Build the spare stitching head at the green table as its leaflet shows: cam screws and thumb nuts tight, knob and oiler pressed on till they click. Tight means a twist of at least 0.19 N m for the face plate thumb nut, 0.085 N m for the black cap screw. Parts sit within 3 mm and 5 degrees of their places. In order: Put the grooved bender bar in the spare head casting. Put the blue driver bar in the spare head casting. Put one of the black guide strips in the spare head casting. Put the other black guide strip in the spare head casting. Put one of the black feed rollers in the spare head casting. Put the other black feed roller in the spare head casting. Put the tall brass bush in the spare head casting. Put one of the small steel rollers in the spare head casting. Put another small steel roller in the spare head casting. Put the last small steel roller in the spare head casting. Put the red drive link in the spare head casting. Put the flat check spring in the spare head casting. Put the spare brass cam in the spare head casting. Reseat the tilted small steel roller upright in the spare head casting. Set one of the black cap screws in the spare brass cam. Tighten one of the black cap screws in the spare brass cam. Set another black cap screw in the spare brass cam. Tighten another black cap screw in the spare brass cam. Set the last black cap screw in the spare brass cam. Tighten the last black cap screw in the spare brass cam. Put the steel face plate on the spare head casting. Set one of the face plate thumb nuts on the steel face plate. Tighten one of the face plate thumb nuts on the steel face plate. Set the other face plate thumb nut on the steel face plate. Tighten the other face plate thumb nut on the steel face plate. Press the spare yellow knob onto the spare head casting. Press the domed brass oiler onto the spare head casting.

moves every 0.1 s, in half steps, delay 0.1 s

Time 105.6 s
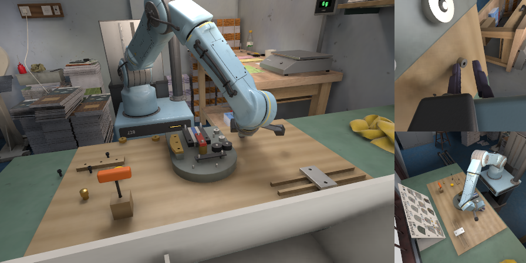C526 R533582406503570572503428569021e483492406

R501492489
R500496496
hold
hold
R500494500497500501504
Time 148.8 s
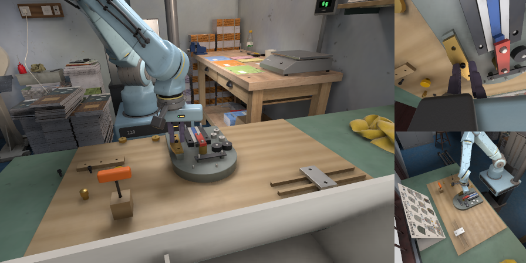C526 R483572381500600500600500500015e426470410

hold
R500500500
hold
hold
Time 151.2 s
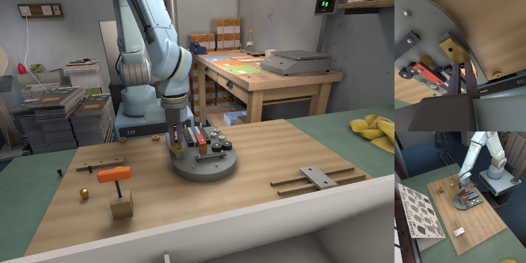C526 R485572381500600500402500521008e454460425

R497500496500614500500
R497500496500606500500
R498500499500588500500
R498500499500562500500
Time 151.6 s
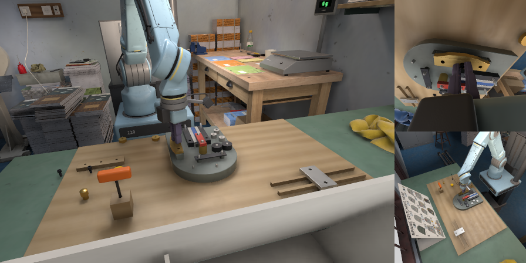C526 R485572380500600500449500586008e461460428

R498500499500532500500
hold
hold
R498500499500524500500
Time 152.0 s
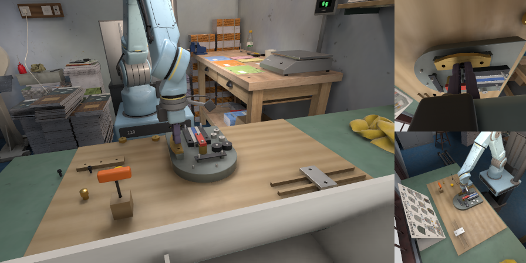C526 R485572380500600500468500595008e463460429

R496500498500550500500
R496500500500558500500
R497500501500554500500
R500500500500534500500
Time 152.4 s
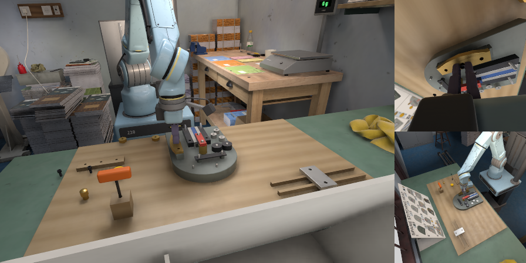C526 R484572380500600500501500600008e466460430

R500500500
hold
hold
R500500500500500500510
R500500500500500500506
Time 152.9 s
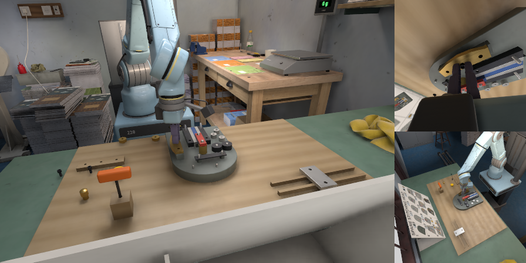C526 R484572380500600500511500599008e467460431

hold
hold
hold
hold
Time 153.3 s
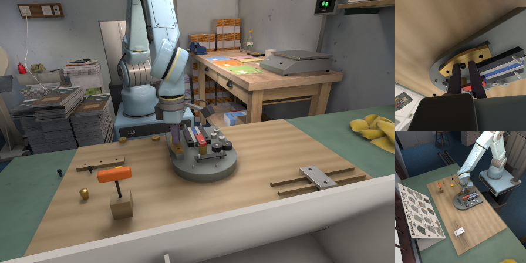C526 R484572380500600500511500599014e467460431

R500490500500498500500
R495482497500492500500
R477478493500474500500
R455484487500452500500
R433494482500428500500
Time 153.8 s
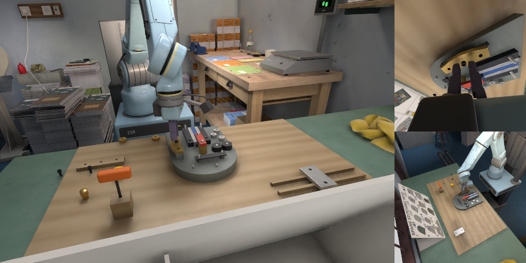C526 R482569379499600500502500600014e464458432

R420504480500410500500
R414508479500404500500
R414508479500404500500
R414510479500404500500e423506475
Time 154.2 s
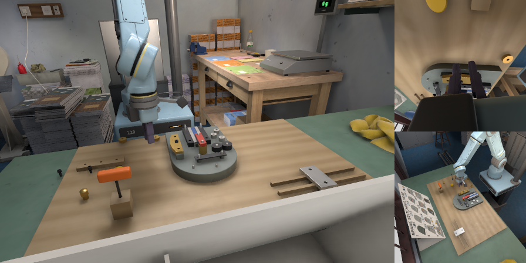C526 R465569375500600500443500582014e451457428

R415510478499404502500e421508479
R413510477499404502500
R414510479500404500500
R419512479500408500500
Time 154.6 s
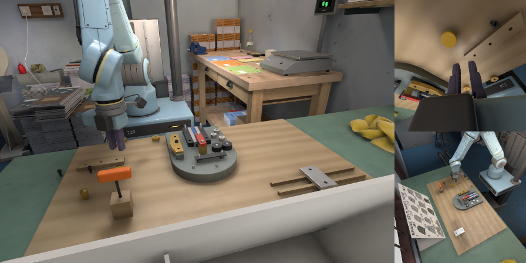C526 R447571370500600500403500524014e434459423

R428512484500418500500
R452514489500444500500
R474514494499472502500
R493508496499488502500
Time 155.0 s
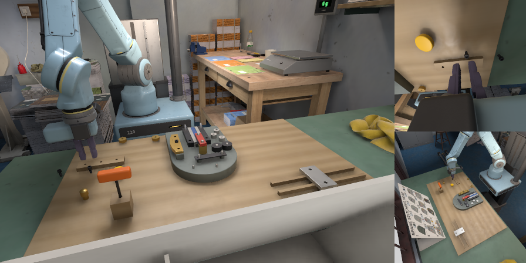C526 R432574367500600500406500466014e420462420

R498502499
hold
hold
R502510501
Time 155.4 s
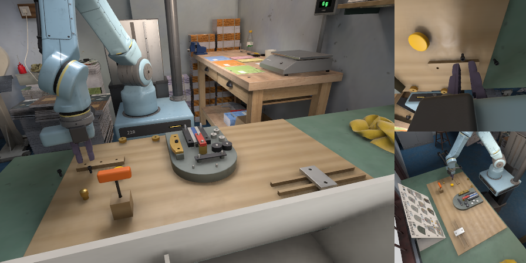C526 R431575366500600500408500461014e420463420

R504522502
R502526501
R498522499
R498518499
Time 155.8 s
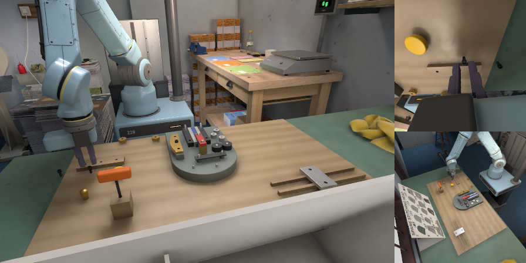C526 R431578366500600500408500461014e420465418

R499512497
R498506499
hold
R498500499
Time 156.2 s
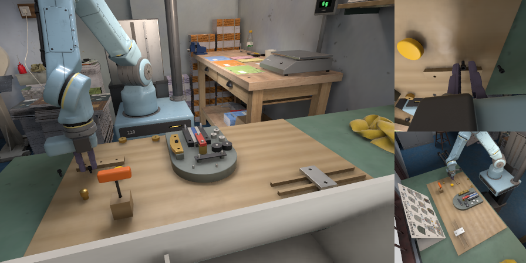C526 R431581366500600500408500461014e420466416

hold
hold
hold
R500500500500500500485
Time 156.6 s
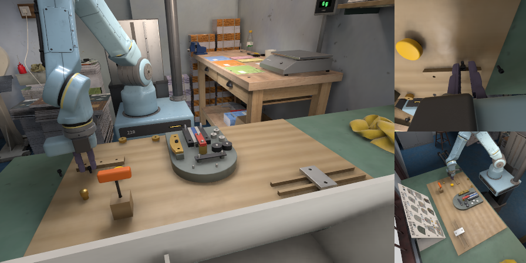C526 R430581366500600500408500461014e420466416

hold
hold
hold
R500496500
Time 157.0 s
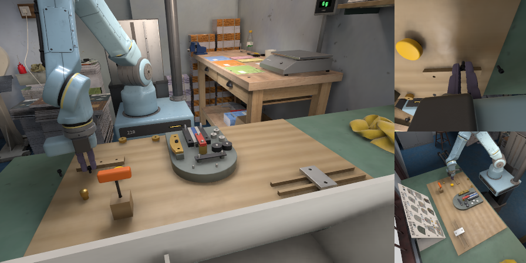C526 R430581366500600500408500461009e420466416

R502488501
R504480502500496500500
R513472506500478500500
R524470510501458498500
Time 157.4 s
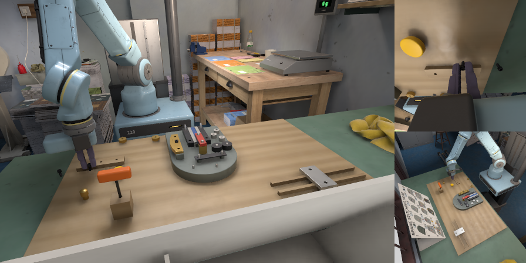C526 R431579366500600500408500460009e420465417

R540476518501434498500
R551484523500416500500
R555488525500408500500
R555486525500408500500
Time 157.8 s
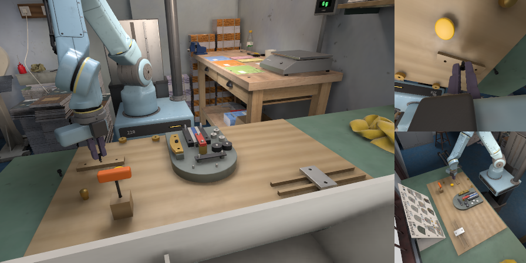C526 R439574370500600500436500423009e420462421

R555488525500408500500
R556488526500406500500
R555488525501408498500
R555486525501408498500e491502500
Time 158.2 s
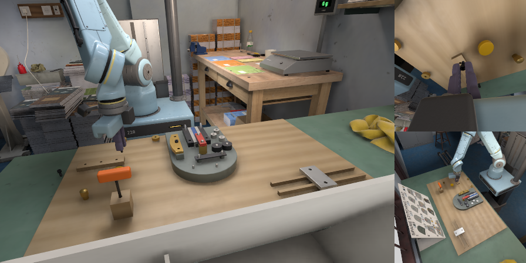C526 R451571375500600500502500400009e420461423

R555488525500408500500e493504496
R556488526500406500500
R556488526501406498500
R555488525501408498500
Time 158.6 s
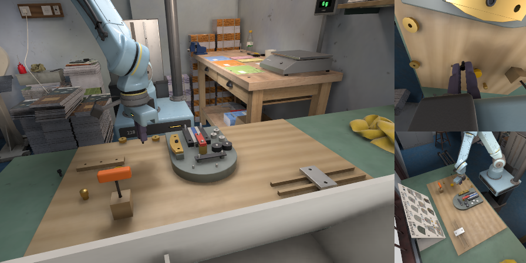C526 R463568381500600500566500425009e420461422

R555488523500408500500
R555490523500408500500
R549494522500416500500
R539500520501430498500
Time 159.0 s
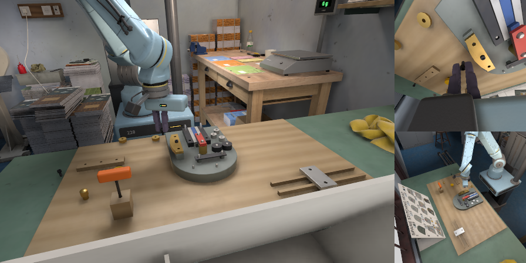C526 R475565386500600500599500486009e421463420

R527508513501456498500
R512512504500482500500
R504508502
R500502500500498500500
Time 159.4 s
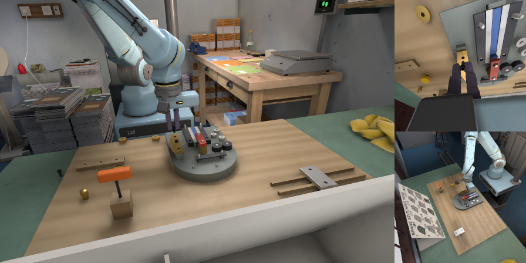C526 R481567389500600500598500521009e423465416

hold
hold
R501506498
R501512498
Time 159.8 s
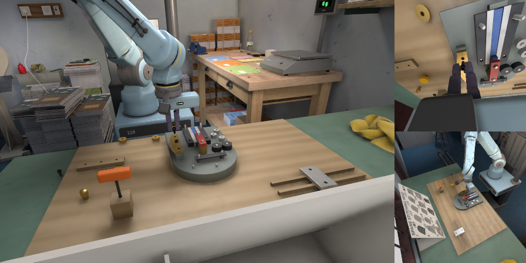C526 R481567389500600500597500522009e423466416

R501514498
R502512501
R500514500
R499518502
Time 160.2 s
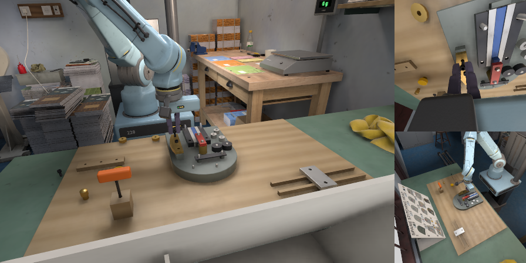C526 R481569389500600500597500522009e424467414

R497520501
R498516499
hold
hold
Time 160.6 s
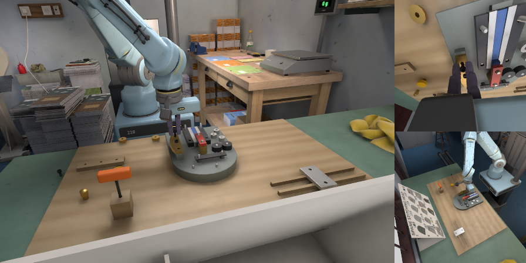C526 R481571389500600500597500522009e424467414

R499504497
R499498497
R499488497
R500480500
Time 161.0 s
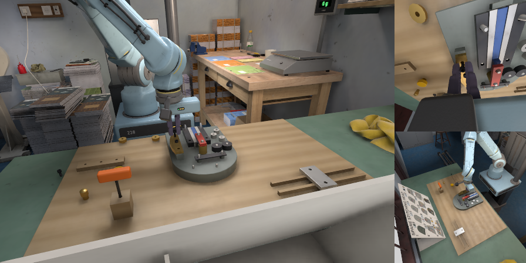C526 R481570389500600500598500522008e424467414

R499486502
hold
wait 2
R501502498
R501506498
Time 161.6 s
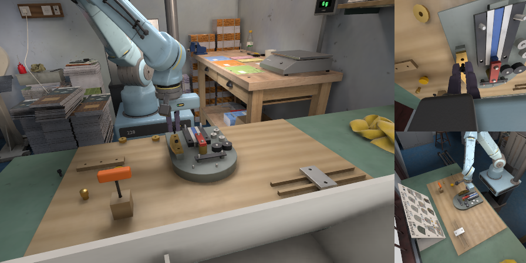C526 R481568389500600500598500522008e423466416

R501508498
R500510500
R500514500
R499518502
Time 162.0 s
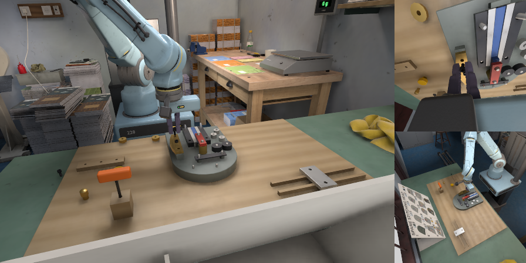C526 R481569389500600500597500522008e424467414

hold
R500510500
hold
hold
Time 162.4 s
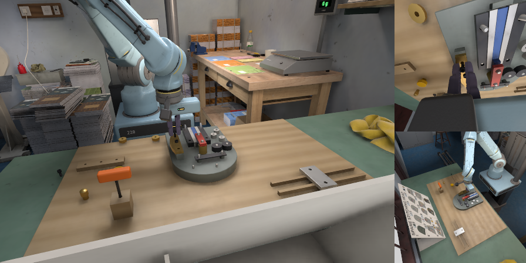C526 R481571389500600500598500522008e424467414

R500504500
R500498500
R500488500
R500480500e490494506
R500486500
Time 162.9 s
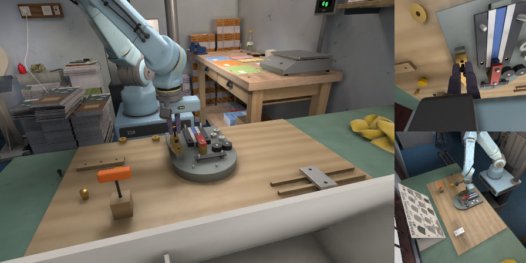C526 R481569389500600500597500522008e424467415

hold
hold
R500498500
hold
R500500500495500497500
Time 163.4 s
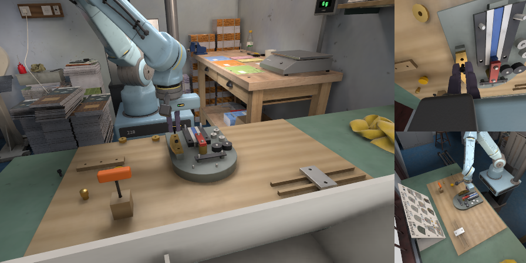C526 R481568389500600500598500522008e423466415

R500502500488500496500
R498502499485500495500
R500500500487500494500
R498502499493500496500
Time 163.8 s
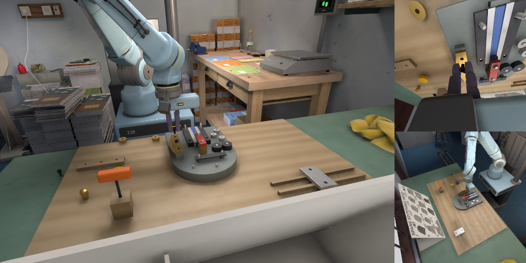C526 R481568389502600493598499522008e423464417

R500506500
R500510500
R500510500
R500514500
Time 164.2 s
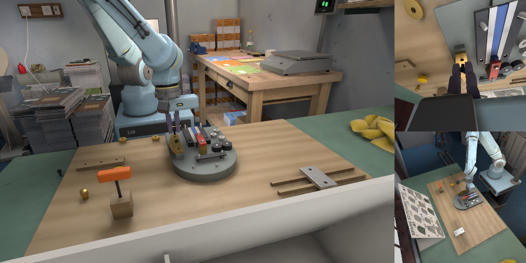C526 R481569389504599490598498522008e424464418

R500516500
R500512500
hold
hold
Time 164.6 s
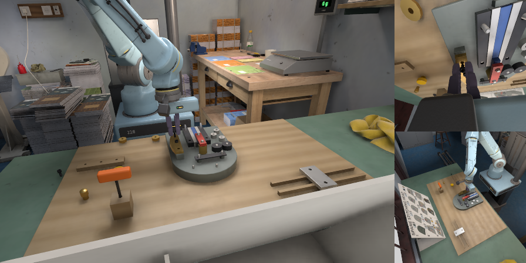C526 R481571389504599490597498522008e424464417

hold
R499504497
R499498497
R499488497
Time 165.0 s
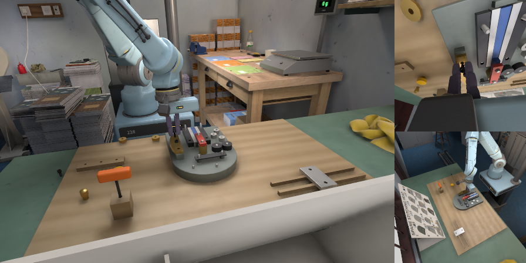C526 R481571389504599490597498522008e424464417

R500480500
R501484503
hold
R500500500
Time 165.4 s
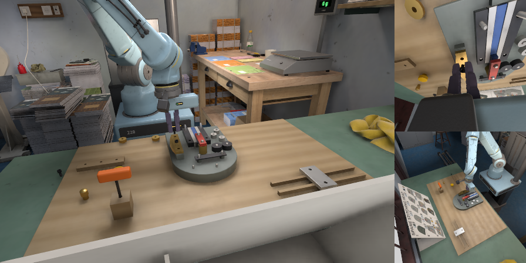C526 R481568389504599490597498522008e424463419

hold
hold
R500504500498500504500
R498506499496500504500
R500508500
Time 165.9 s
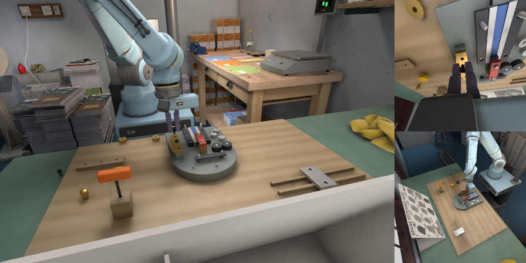C526 R481569389502599489598500522008e424463419

R499510502
R500514500
R500516500
R500512500
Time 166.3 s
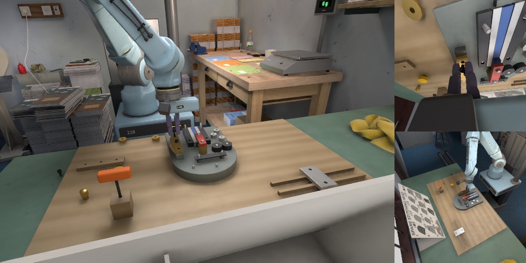C526 R481571389502599488597501522008e426463418

hold
hold
R500504500
R500496500
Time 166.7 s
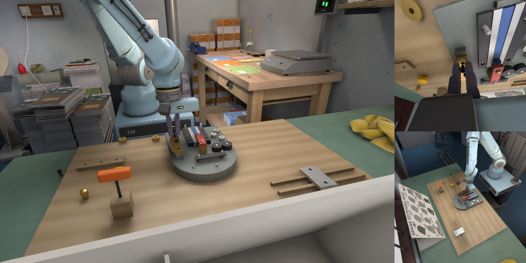C526 R481571389502599488597501522008e426463418

R500488500
R500480500
R500486500
hold
